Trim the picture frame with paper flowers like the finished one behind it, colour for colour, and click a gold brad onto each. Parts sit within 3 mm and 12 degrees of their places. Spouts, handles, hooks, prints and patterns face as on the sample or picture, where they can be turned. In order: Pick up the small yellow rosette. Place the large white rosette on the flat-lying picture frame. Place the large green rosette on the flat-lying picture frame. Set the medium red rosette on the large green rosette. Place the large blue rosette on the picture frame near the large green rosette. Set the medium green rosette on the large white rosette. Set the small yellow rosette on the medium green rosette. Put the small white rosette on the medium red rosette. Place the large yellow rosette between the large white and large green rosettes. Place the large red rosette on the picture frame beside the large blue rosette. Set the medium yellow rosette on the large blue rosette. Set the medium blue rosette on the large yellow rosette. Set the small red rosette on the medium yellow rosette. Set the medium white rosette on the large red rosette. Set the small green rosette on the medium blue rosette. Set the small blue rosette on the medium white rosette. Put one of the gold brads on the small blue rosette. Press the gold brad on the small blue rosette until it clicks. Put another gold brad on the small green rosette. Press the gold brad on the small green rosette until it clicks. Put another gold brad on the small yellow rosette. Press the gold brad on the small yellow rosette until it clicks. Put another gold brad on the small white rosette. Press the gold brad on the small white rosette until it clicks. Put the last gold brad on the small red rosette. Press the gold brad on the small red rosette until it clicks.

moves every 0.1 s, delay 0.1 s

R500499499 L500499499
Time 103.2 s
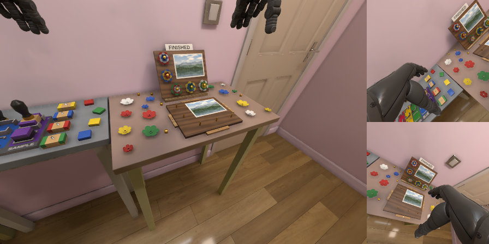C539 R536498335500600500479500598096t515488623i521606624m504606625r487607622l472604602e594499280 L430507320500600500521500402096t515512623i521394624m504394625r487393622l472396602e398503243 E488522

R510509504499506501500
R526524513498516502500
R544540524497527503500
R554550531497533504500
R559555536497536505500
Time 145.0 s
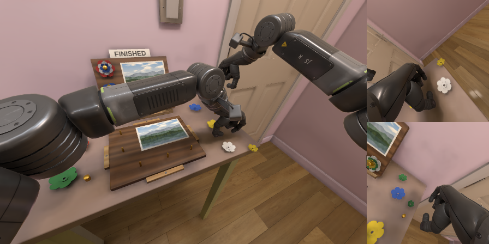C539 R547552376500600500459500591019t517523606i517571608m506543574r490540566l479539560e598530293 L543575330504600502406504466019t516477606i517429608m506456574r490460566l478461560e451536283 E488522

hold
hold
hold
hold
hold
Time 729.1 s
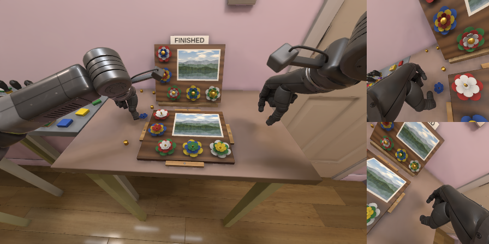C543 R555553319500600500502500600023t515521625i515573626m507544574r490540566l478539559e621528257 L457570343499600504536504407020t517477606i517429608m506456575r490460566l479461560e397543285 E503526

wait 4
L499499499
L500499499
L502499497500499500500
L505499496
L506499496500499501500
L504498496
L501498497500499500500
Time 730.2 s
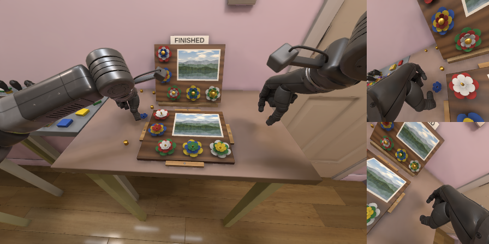C543 R555553319500600500502500600023t515521625i515573626m507544574r490540566l478539559e621528257 L458570342499600504537504407020t517477606i517429608m506456575r490460566l479461560e398543285 E503526

hold
L500499499
hold
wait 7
L502500500
L505502500
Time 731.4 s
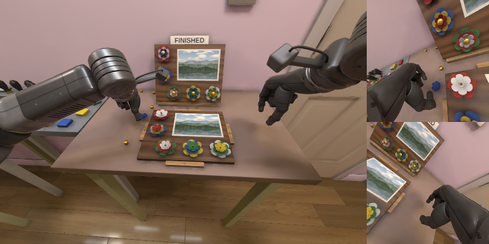C543 R555553319500600500502500600023t515521625i515573626m507544574r490540566l478539559e621528257 L459570342498600504537504407020t517477606i517429608m506456575r490460566l479461560e399543286 E503526

L507504500500501500500
L507504500
L505504500
L503504500
L501505500
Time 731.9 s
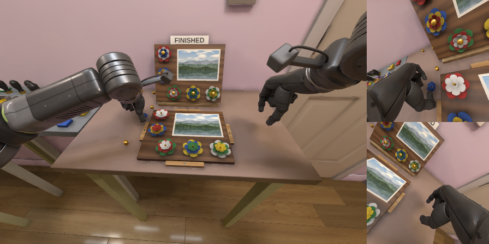C543 R555553319500600500502500600023t515521625i515573626m507544574r490540566l478539559e621528257 L462572342498600503537504407020t517477606i517429608m506456575r490460566l479461560e401544287 E503526

L500505499t500497500i500503500
L500504499t500495500i500505500
L500502499
L500501499i500504500
Li500503500
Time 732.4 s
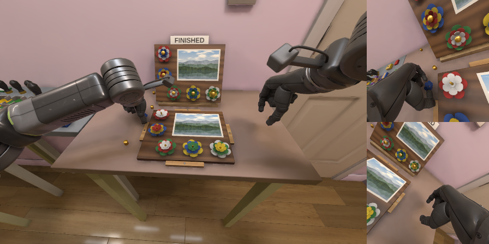C543 R555553319500600500502500600023t515521625i515573626m507544574r490540566l478539559e621528257 L462574343499600504537504407014t517474606i517433608m506456575r490460566l479461560e401545287 E503526

Lt500498500
Lt500500499m500500499r500500499
Lt500499499i500502499m500500498r500500498l500500498
Lm500500497r500500497
hold
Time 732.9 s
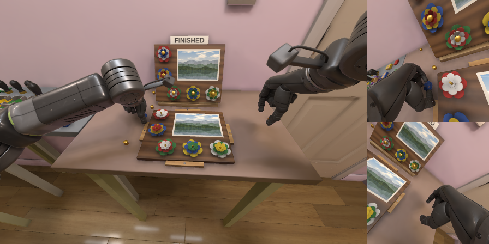C543 R555553319500600500502500600023t515521625i515573626m507544574r490540566l478539559e621528258 L462575343499600503537504407013t517474606i518436608m506456574r490460565l479461559e401545287 E503526

L499498499i500501500m500500498l500499499
L499496499r500499499l500499499
L499493499t501499500
L500488499
L500485499e502490500
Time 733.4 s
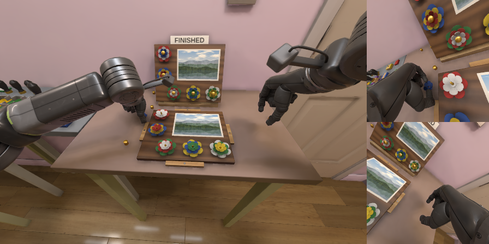C543 R555553319500600500502500600023t515521625i515573626m507544574r490540566l478539559e621528257 L462573342499600503537504407011t517473606i518437607m506456571r490459563l479460557e401544287 E503526

L500486499t500499500
L500489499
Li500501500
hold
hold
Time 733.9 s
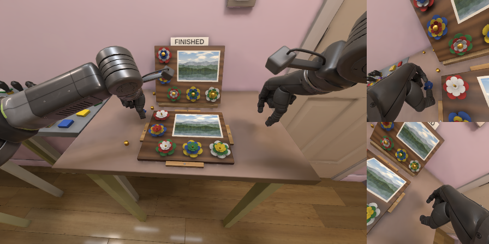C543 R555554320500600500502500600023t515521625i515573626m507544574r490540566l478539559e621529258 L462569343498600503537504407010t517472606i518437607m506456571r490459563l479460557e401542288 E503526

hold
L499494499
L500491499501501500500m500500501r500500501l500500501
L505488499500504500500
L511488498499508500500
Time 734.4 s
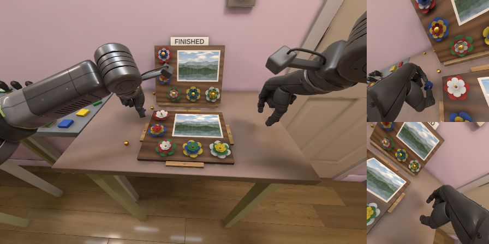C543 R555554319500600500502500600023t515521625i515573626m507544574r490540566l478539559e621529258 L462567343498600504536504407010t517472606i518437607m506457571r490459563l478460557e402541288 E503526

L516490498499512500500m500500501
L519493498499515500500r500500501
L521495498499516499500m500500501
L521496498498516499500l501501501
L518497498498513500500
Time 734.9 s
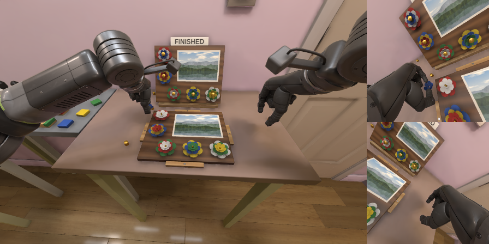C543 R555554319500600500502500600023t515521625i515573626m507544574r490540566l478539559e621529258 L472563342500600502513502401010t517472606i518437607m506457572r490459564l478460558e405540290 E503526

L515497498499511500500
L510498498500507499500
L505498499500504499500
L502499499m500500501
L500499499500501500500
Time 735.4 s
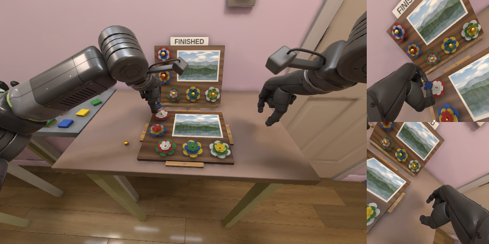C543 R555554319500600500502500600023t515521625i515573626m507544574r490540566l478539559e621529258 L477562342500600500498500400010t517472606i518437607m506457572r490459565l479461559e407540291 E503526

hold
hold
hold
L501502499500503499500
L504505498500506498500
L504507498500507498500
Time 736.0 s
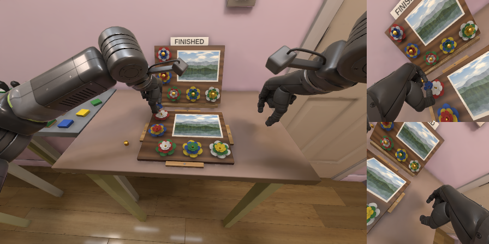C543 R555554319500600500502500600023t515521625i515573626m507544574r490540566l478539559e621529258 L478564342501600500493500400010t517472606i518437607m507457573r490459565l479461559e406542290 E503526

L503507498500506498500e495504498
L501507499
L500506499
L500504499
L500504499
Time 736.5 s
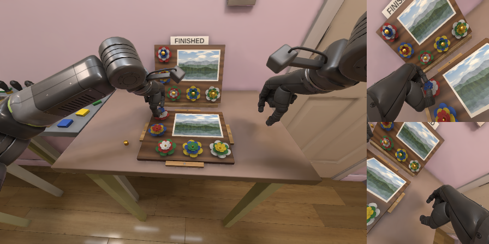C543 R555553319500600500502500600023t515521625i515573626m507544574r490540566l478539559e621528257 L479567341503600500488500401010t517472606i518437607m507457573r490459565l479461559e404543289 E503526

L500504499
L499504499
hold
hold
hold
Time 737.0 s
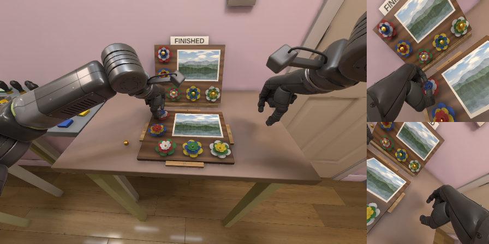C543 R555553319500600500502500600023t515521625i515573626m507544574r490540566l478539559e621528258 L479569341503600500488500401010t517472606i518437607m507457573r490459565l479461559e404544289 E503526

L500500499
hold
L500501499i500499500
Lt500501500i500498500m500500501r500501501
Li500497500l500500501
Lt500502500i500496500
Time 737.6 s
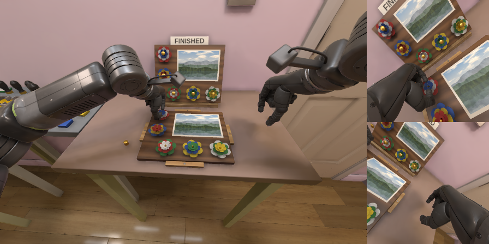C543 R555553319500600500502500600023t515521625i515573626m507544574r490540566l478539559e621528258 L480570341503600500488500401011t517472606i518435607m507457574r490460565l479461559e404545289 E503526

hold
Lt499502500i499497500
Lt499504500i499496500
hold
hold
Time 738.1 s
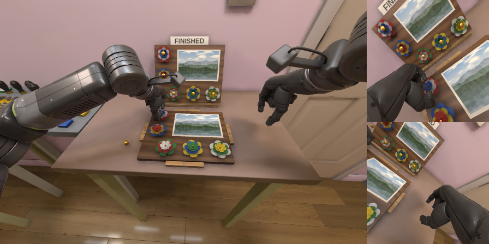C543 R555553319500600500502500600023t515521625i515573626m507544574r490540566l478539559e621528258 L480570341503600500488500401019t517477606i517430607m507457574r490460566l479461560e404545289 E503526

hold
hold
L499498499
L499495499
L499491498
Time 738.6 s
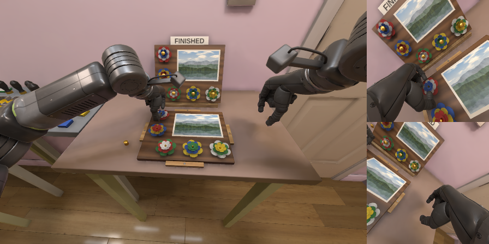C543 R555553319500600500502500600023t515521625i515573626m507544574r490540566l478539559e621528258 L479569341503600500488500401020t517477606i517429607m507457574r490460566l479461560e404545289 E503526

L499487492501500501500
L498485483501499501500
L497489471502498501500
L496495464502497501500
L496499465502497501500
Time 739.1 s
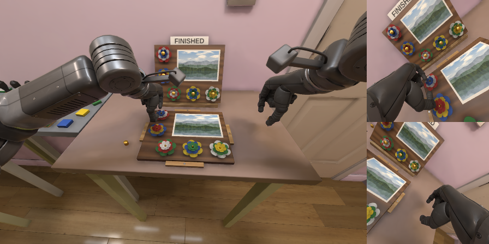C543 R555553319500600500502500600023t515521625i515573626m507544574r490540566l478539559e621528258 L478564331501600503491503400020t517477606i517429607m507457574r490460566l479461560e402542288 E503526

L496500470501497501500e494496496
L497502479501498501500
L499502488
L500502495
hold
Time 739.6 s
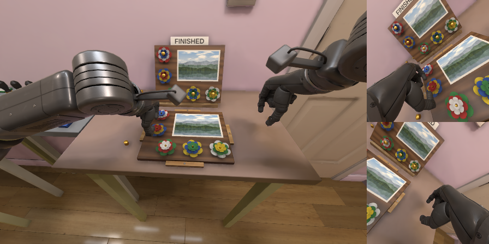C543 R555553319500600500502500600023t515521625i515573626m507544574r490540566l478539559e621529258 L477565322500600505494505400020t517477606i517429607m507457574r490460566l479461560e400541287 E503526

hold
L499499499
hold
L500500499499500499500
L501501500498501498500
L502503502497502498500
L501504502
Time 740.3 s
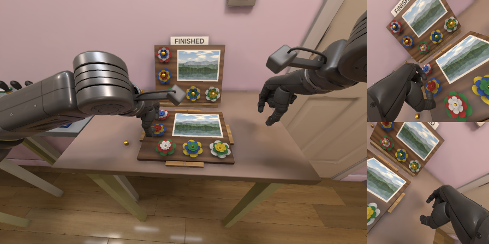C543 R555553319500600500502500600023t515521625i515573626m507544574r490540566l478539559e621529258 L478566322502600502493502400020t517477606i517429607m507457574r490460566l479461560e400542287 E503526

L501505501499501499500
L500505500
L500505499t501495500i501505500
L500503499
Li501505500
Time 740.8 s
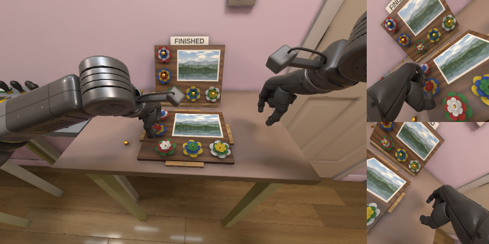C543 R555553319500600500502500600023t515521625i515573626m507544574r490540566l478539559e621528258 L478569323503600501491501400016t517475606i517432608m507457574r490460566l479461560e400544287 E503526

L499500499i500502500
Lt500499500
Lt500502500i500501500
Lt500501500i500502500m500500499r500499499l500500499
Li500501500m500499500r500499500l500499500
